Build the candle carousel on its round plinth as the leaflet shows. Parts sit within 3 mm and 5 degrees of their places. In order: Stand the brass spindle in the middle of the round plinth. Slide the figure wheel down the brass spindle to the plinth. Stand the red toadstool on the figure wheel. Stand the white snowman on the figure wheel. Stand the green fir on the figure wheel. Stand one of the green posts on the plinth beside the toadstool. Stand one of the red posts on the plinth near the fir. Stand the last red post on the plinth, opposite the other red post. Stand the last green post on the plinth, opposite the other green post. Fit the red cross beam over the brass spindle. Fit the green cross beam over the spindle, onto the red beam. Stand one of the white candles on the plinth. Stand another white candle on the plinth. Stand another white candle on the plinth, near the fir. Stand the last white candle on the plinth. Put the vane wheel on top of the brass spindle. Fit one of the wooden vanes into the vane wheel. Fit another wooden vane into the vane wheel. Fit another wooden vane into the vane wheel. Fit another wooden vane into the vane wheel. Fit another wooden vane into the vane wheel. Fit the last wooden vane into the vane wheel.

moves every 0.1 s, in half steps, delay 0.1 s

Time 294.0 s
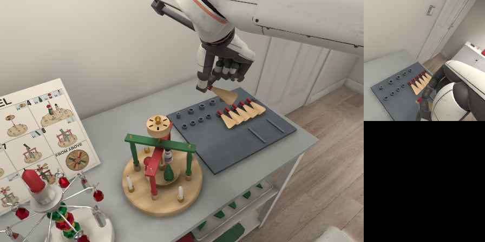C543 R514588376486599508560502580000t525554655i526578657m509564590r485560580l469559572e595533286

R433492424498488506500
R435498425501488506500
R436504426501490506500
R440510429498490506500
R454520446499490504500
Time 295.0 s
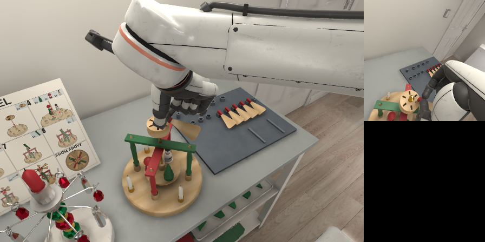C543 R492592351480598507550504587000t525554655i526578657m509564590r485560580l469559572e592533285

hold
hold
R503498503
hold
R504500501
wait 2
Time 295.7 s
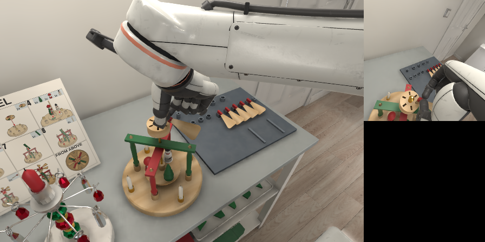C543 R492592351480598506550505587000t525554655i526578657m509564590r485560580l469559572e592533285

hold
R502500501504500498500
R500504500511498496500
R500506497511498496500
R501504498507500498500
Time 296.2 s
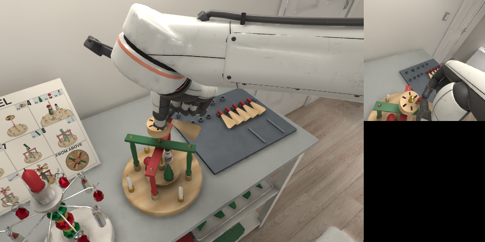C543 R492593351482598512549499587000t525554655i526578657m509564590r485560580l469559572e592533284

R504502501
R507502501
R507502501
R506502499
R503502500498500496500
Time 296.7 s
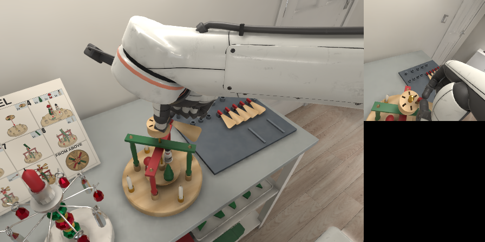C543 R493594351482598513549498587000t525554655i526578657m509564590r485560580l469559572e592533284

R499500502495500491500
R496500505493500486500
R495502503491500482500
R495504503490500484500
R496508502492500488500
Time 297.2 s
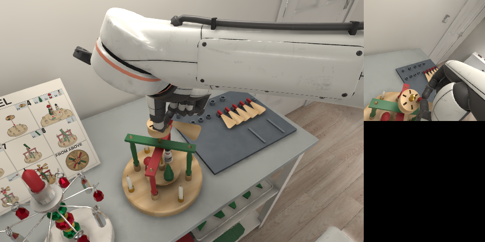C543 R492595351495600506549497587000t525554655i526578657m509564590r485560580l469559572e583535287

R500508503498500493500
R502508501500500497500
R503506500
hold
hold
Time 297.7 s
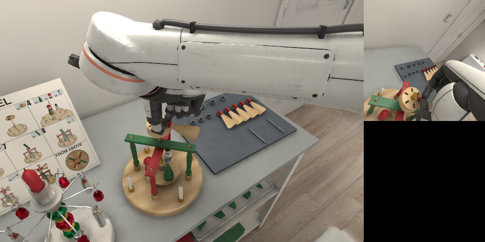C543 R492597352498600505549497587000t525554655i526578657m509564590r485560580l469559572e580536288

hold
Rt501507497i501493497r500501499
Rt500502499i500498499
Rt500499500i500501500r500499500
Rt500498500i500502500r500499500
Rt500497500i500503500
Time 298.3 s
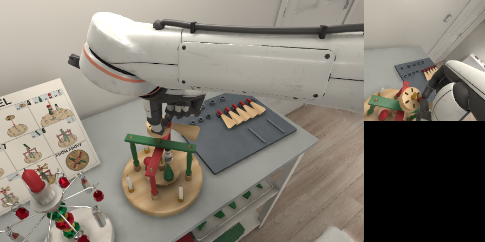C543 R491597352498600505549497587000t524554655i526578657m509564590r486560580l469559572e580536288

Rt500495500i499506500m500498504r500499502l501498503
Rm500498510r500498506l500499505
Rm500497511r500499505l501496506
Rm500497506r500499509l501498507
Rm500499505l500500504
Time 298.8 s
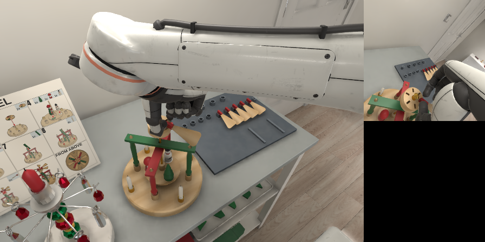C543 R491597352498600505549497587002t524549655i525585657m509560600r486558586l469555579e580536288

Rm500502505r500499506l501501504
Rr500500503l501500502
Rm500501502r500500503l501499503
Rm500500501
Rr500500501
R503494500
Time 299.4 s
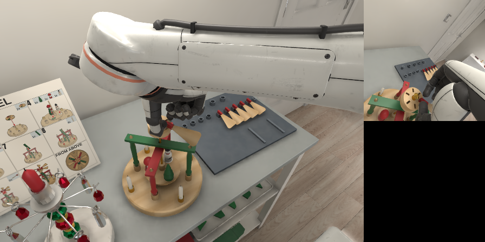C543 R491597352498600505549497587003t524549655i525585657m509561605r486557594l470556584e580536288

R503478500
R506460505
R520456519500502500500
R535462539500506500500
R552476559498510499500
